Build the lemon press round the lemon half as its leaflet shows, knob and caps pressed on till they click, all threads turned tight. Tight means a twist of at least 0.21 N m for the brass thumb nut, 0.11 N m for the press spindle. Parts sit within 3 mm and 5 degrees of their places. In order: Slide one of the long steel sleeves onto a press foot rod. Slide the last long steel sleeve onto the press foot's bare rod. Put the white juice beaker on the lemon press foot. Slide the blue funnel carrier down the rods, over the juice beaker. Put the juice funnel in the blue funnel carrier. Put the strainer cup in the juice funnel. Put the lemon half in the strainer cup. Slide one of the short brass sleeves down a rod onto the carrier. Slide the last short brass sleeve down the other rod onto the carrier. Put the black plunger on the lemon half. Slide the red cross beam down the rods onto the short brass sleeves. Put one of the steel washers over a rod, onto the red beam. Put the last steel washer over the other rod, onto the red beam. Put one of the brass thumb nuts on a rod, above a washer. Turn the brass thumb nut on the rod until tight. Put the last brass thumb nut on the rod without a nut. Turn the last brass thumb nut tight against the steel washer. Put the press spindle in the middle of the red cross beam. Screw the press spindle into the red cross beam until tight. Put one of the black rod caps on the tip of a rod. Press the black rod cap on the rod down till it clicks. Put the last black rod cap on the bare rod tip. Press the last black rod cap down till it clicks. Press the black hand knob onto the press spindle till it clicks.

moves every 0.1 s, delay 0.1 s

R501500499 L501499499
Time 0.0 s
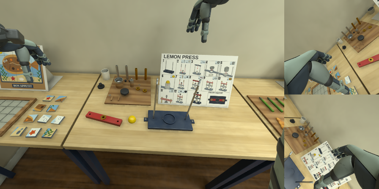C543 R540530352500600500489500599081t513490603i518589604m503590605r489590602e544511270 L422549332500600501510501401081t513510603i518411604m503411605r489410602e406519248 E494542

R501497498e501498502 L501497499
R501490498e500491501 L501490499e500491501
R501482499e501483501 L501482498e500483501
R501476498e504480503 L501476498e502478501
R501473498e508480505 L501473498e504477502
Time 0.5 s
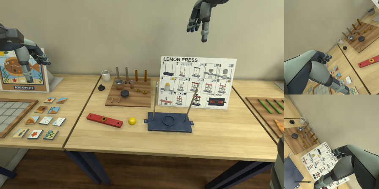C543 R540529352500600500489500599081t513490603i518589604m503590605r489590602e545511270 L422549332500600500510500401081t513510603i518411604m503411605r489410602e406519248 E494542

R501476499e507481504 L501475499e503478502
R501479500e502481502 L501478500e501480502
R500481499e498481501 L501481499e500481502
R500486498e492480499 L500486499e496483501
R500493498e492488499 L500493498e496490501
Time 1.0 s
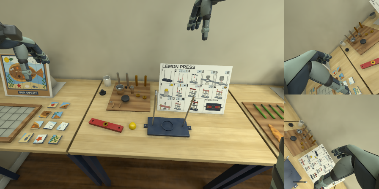C543 R540529352500600500489500599081t513490603i518589604m503590605r489590602e545511270 L422549332500600500510500401081t513510603i518411604m503411605r489410602e406519248 E494542

R500498498e497497501
hold
hold
hold
hold
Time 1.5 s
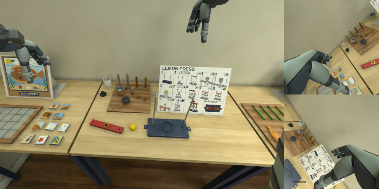C543 R540530352500600500489500599081t513490603i518589604m503590605r489590602e544511270 L422549332500600500510500401081t513510603i518411604m503411605r489410602e406519248 E494542

B502501494
B506502482
B510502469
B513503458
B517504449
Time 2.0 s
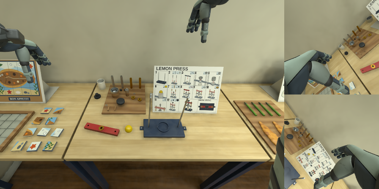C543 R540530352500600500489500599081t513490603i518589604m503590605r489590602e544511271 L422549332500600501510501401081t513510603i518411604m503411605r489410602e406519249 E494542

B520505440
B522505433
B523506429
B524506426
B524505425
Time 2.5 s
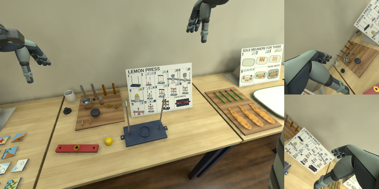C543 R540530352500600500489500599081t513490603i518589604m503590605r489590602e544511270 L422549332500600500510500401081t513510603i518411604m503411605r489410602e406519248 E494542

B523505427
B522505431
B520505437
B518504445
B514504455
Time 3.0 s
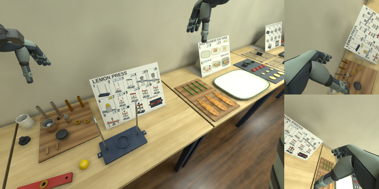C543 R540530351500600500489500599081t513490603i518589604m503590605r489590602e543511269 L422549332500600500510500401081t513510603i518411604m503411605r489410602e406519245 E494542

B511503466
B507502478
B503501490
hold
hold
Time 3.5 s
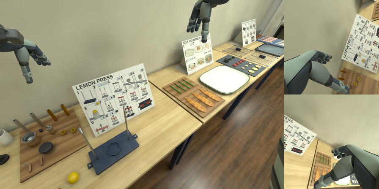C543 R540530351500600500489500599081t513490603i518589604m503590605r489590602e544511269 L422549331500600500510500401081t513510603i518411604m503411605r489410602e406519247 E494542

hold
hold
hold
L501500500
hold
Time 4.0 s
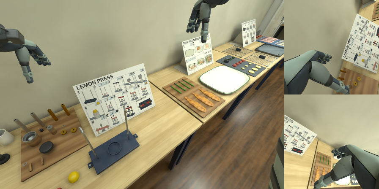C543 R540530352500600500489500599081t513490603i518589604m503590605r489590602e544511270 L422549332500600500510500401081t513510603i518411604m503411605r489410602e406519248 E494542

hold
hold
E501500
E514503
E541509
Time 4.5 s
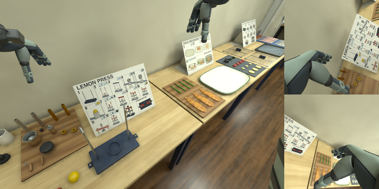C543 R542530351500600500490500600081t513490603i518589604m503590605r489590602e545511269 L424549333500600500509500400081t513510603i518411604m503411605r489410602e406519249 E495542

E573516
E596521
E601522
E586518
E554512
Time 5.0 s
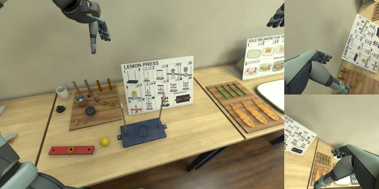C549 R594528318500600500539500592081t513490603i518589604m503590605r489590602e558509245 L481547358500600500461500408081t513510603i518411604m503411605r489410602e426517292 E523548

hold
hold
hold
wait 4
Lr500501500
Li501500500m501500500r500517501
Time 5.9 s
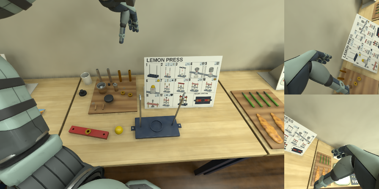C550 R599527313500600500544500590081t513490603i518589604m503590605r489590602e558509241 L488547359500600500456500410081t513510603i518411604m503411605r489411602e430517297 E526549

Li502500500r501544490
Lm502500500r502554465
Lr502539456
hold
Lr501502485
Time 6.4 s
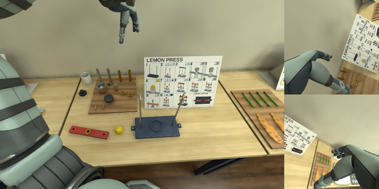C550 R599527313500600500544500590081t513490603i518589604m503590605r489590602e558509241 L488547359500600500456500410081t513510603i520411604m505411605r492467560e430517297 E526549

Lr500501494
L500500499t500499500i500504501m500502500r500500496
L497504503t500495501i500508501m500505500
L492511508t500492501i500511501m500508500
L485520516t500490501i500511500m500510500
